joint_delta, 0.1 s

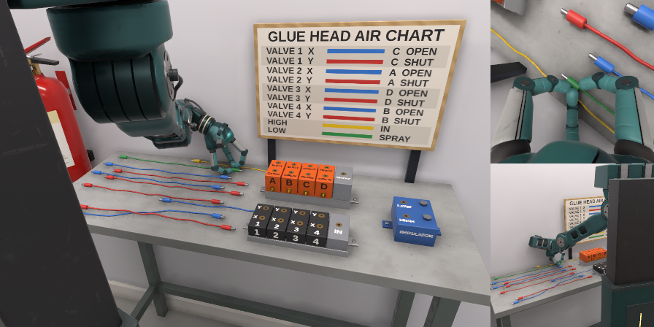R joints -39 51 34 -61 -109 -75, 546 186 6, 12 -40 -91, -24 88 -42, 7, tips 0 -12 136, 18 10 138, -3 2 132. Torso joints 645. Base. Camera -194 -362 534, 72 50 -48, 54 -84 -5

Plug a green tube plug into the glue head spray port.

R504504465512517519496t500502498i494497496m500500501 T499 B500500500
